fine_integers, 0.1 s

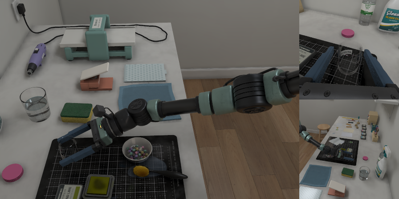R 641 366 40, 47 82 -34, 87 -50 0, 74. Camera 106 581 676, 52 -55 -65, -73 -68 -1
64117,36582,3970,-18946,-10950,-13224,7373

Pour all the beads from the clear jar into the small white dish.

63961,36157,4621,-18954,-10964,-13234,7373
